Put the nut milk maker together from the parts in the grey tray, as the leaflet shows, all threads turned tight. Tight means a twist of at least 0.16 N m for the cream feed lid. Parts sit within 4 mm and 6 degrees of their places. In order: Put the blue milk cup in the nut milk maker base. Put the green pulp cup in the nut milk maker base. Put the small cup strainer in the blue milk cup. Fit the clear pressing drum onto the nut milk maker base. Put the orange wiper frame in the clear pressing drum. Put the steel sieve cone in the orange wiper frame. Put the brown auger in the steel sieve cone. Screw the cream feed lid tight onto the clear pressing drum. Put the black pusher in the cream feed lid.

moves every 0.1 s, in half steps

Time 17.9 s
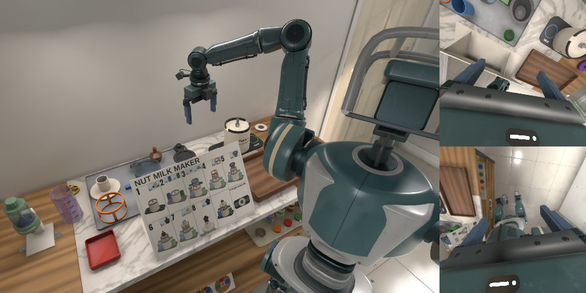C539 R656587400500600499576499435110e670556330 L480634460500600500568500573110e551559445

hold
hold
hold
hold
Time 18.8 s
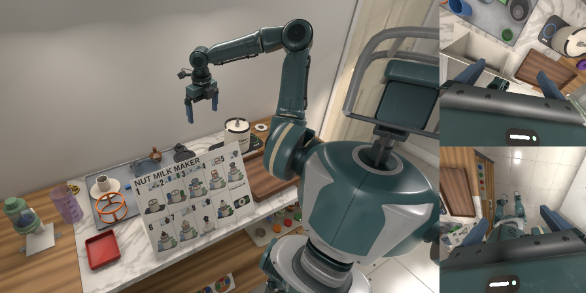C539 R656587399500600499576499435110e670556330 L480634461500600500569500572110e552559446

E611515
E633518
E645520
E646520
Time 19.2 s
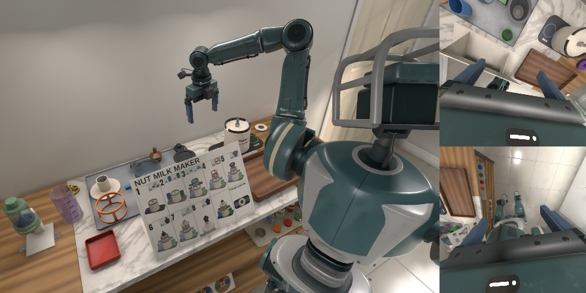C539 R656587399500600499576499435110e670556330 L480634461500600500569500572110e552559446

E635518
E614515
E583511
E548507
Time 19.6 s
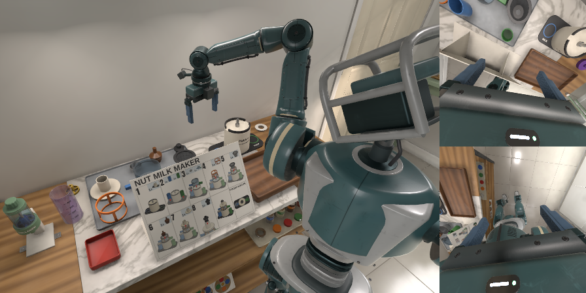C539 R656587399500600499576499435110e670556330 L480634461500600500569500572110e552559446

hold
hold
hold
hold
hold
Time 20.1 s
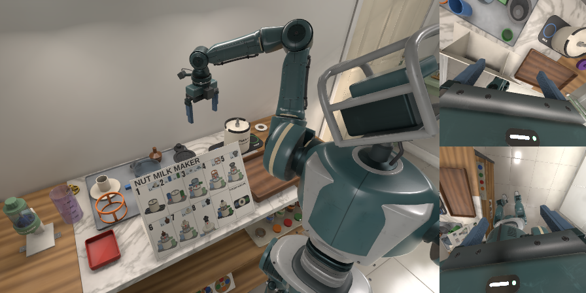C539 R656587399500600499576499435110e670556330 L480634461500600500569500572110e552559446

hold
L485516493
L467532484500500500468
L448550475
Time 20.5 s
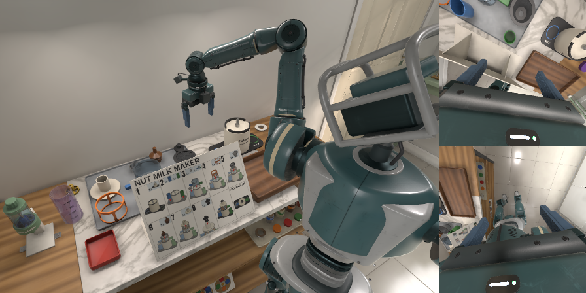C539 R656587399500600499576499435110e670556330 L476638459500600500569500572100e548560447

L438560469
L432566467e421520520
L432566467e420532524
L432568467e422542528
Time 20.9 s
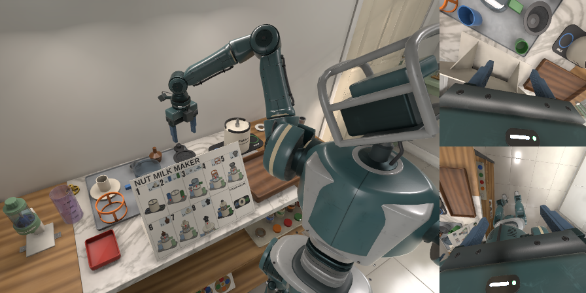C539 R656587399500600499576499435110e670556330 L461653451500600500569500572078e531564451

L432568467e426558536
L430568466e426566533
L430568466e425572525
L430566466e423570514
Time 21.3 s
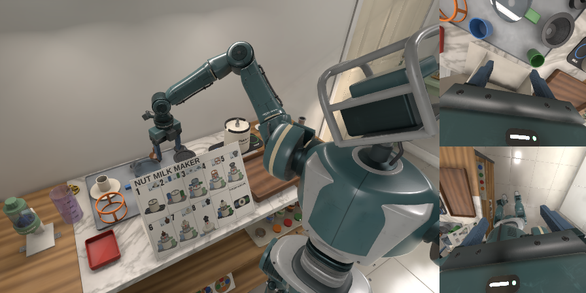C539 R656587399500600499576499435110e670556330 L445668444500600500569500572078e514578457

L430566466e427574509
L432568467e429584506
L432568467e434590500
L435562470e440584489
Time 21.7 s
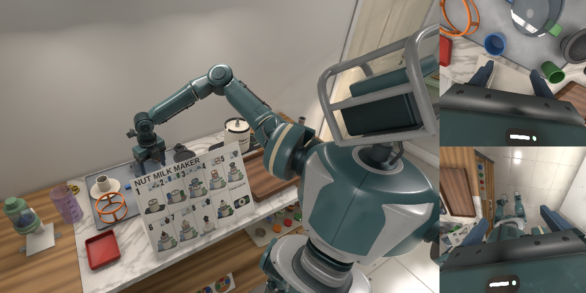C539 R656587399500600499576499435110e670556330 L430683436500600500569500572078e498596458

L441556472e448582485
L450548476e458576485
L459538481e470558484
L473526486
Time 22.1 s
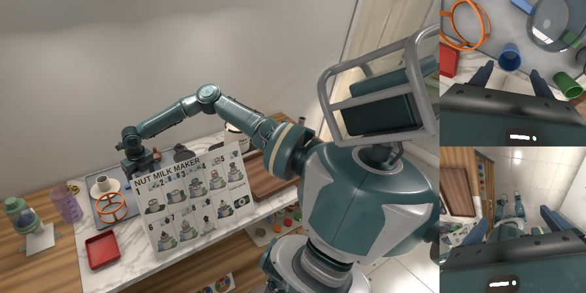C539 R656587399500600499576499435110e670556330 L420693431500600500569500572078e488613455

L485518491
L491508495
hold
hold
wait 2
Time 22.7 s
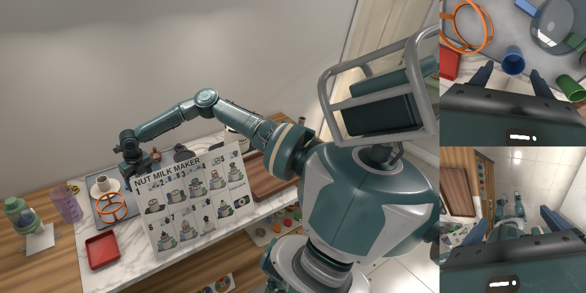C539 R656587399500600499576499435110e670556330 L419694430500600500569500572078e486616453

L503518500
L504536498
L502540497
L500534500
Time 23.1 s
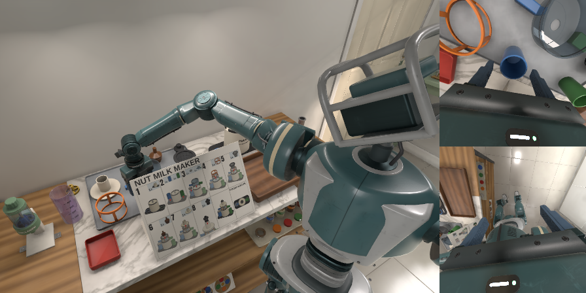C539 R656587399500600499576499435110e670556330 L419700430500600500569500572078e485618453

L500526500
L500518500
hold
L500502500
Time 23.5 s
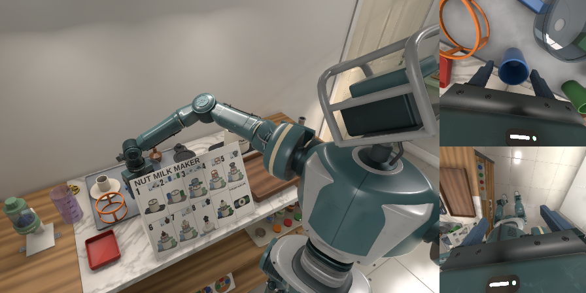C539 R656587399500600499576499435110e670556330 L419705430500600500569500572078e485620452

L500500500500500500474
hold
hold
hold
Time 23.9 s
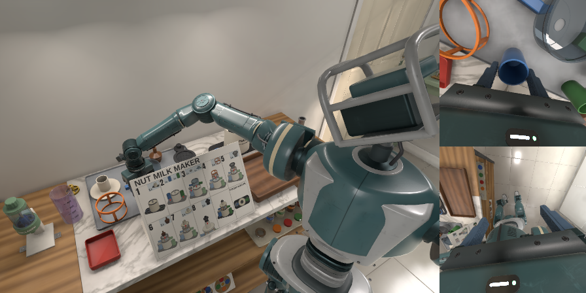C539 R656587399500600499576499435110e670556330 L419705430500600500569500572057e485620452

hold
hold
L500500500500500500494
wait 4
L500476500
L500450500
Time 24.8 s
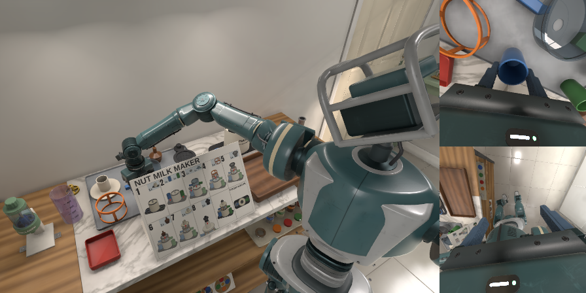C539 R656587399500600499576499435110e670556330 L419701430500600500569500572056e485619452

L502424501
L508410506500496500500
L522408524500486500500
L538422542500476497500
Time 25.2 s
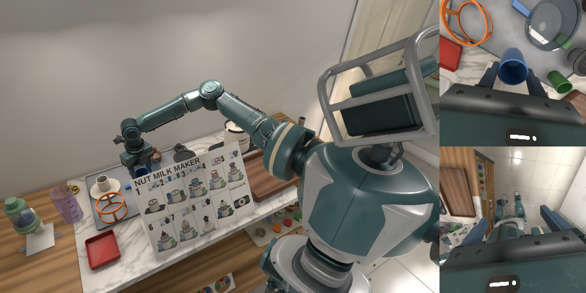C539 R656587399500600499576499435110e670556330 L422682434500600500564500577056e490609456

L550444557500470497500
L556466561500466500500
L559482564500466500500
L559492564498466499500
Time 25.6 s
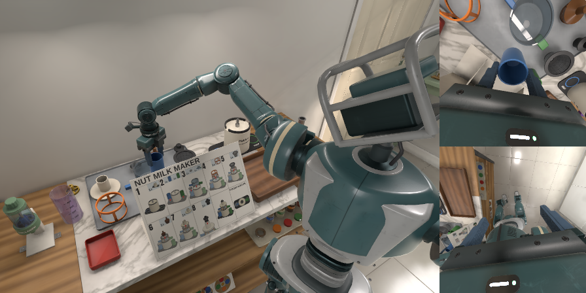C539 R656587399500600499576499435110e669556330 L435676447500600500542500591056e503597462

L559496564498464499500
L559498564501464498500
L559498564501464498500
L558498563500464500500
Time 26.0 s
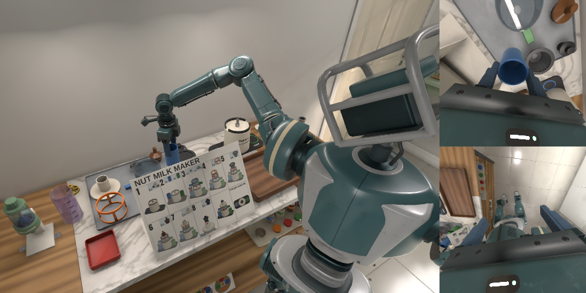C539 R656587399500600499576499435110e669556330 L448675462500600500516500599056e516593468

L559498564500464500500
L559498564501464498500
L558498563500464497500
L558498563498464499500
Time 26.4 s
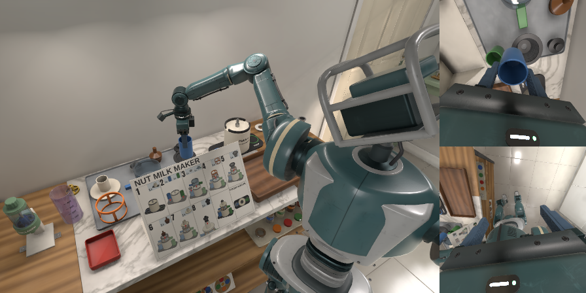C539 R656587399500600499576499435110e669556330 L460675476500600500488500599056e529592472

L559498564500464500500
L559498564500464500500
L559496564500464500500
L558498566501464498500
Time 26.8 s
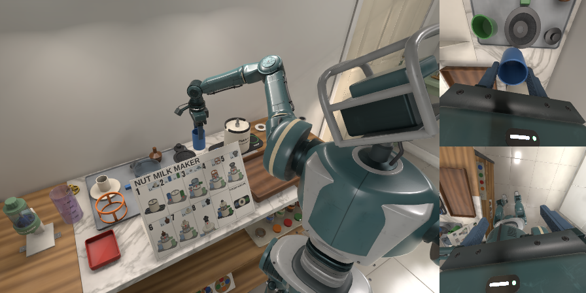C539 R656587399500600499576499435110e670556330 L474674490500600500462500592056e542594474

L556502564501464498500
L558506563500462500500
L559518564500464500500
L556534561500466500500
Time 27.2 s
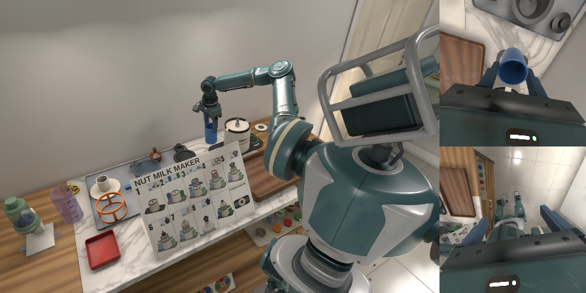C539 R656587399500600499576499435110e669556330 L486677504500600500438500579056e552599476

L545554550500470500500
L531566535500478500500
L516566518501488498500
L505556506
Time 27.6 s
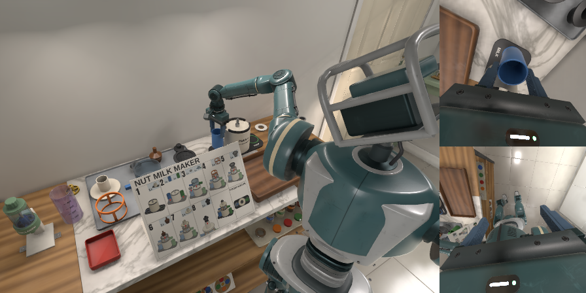C539 R656587399500600499576499435110e670556330 L492691511500600500428500569056e555608478

L500540500
L500526500
L500512500
L500504500
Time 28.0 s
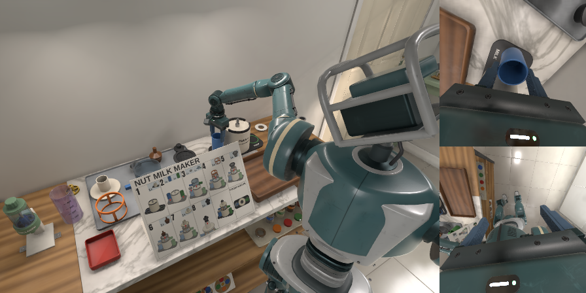C539 R656587399500600499576499435110e670556330 L492696511500600500428500570056e553612478

hold
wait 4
L502500501
L503504502
L505506504
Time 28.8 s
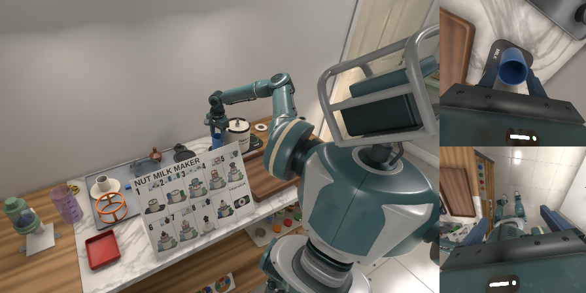C539 R656587399500600499576499435110e670556330 L493697511500600500428500570056e554612478

L503506505
L503506505
L502508504
L503508505
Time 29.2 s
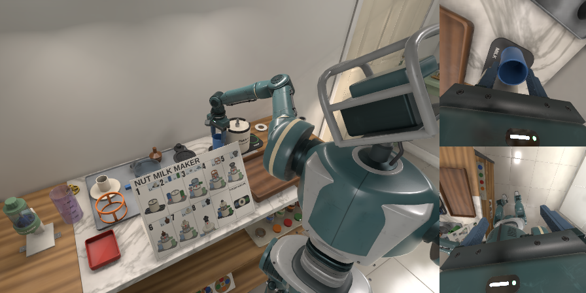C539 R656587399500600499576499435110e670556330 L493698512500600500428500570056e554613479

L505508504
L505506504
L505506504
L502508504
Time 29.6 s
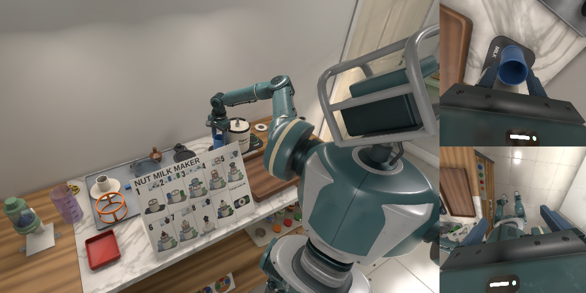C539 R656587399500600499576499435110e670556330 L495700513500600500428500570056e554614479

L500508503
L500510500
L501510498
L500510500
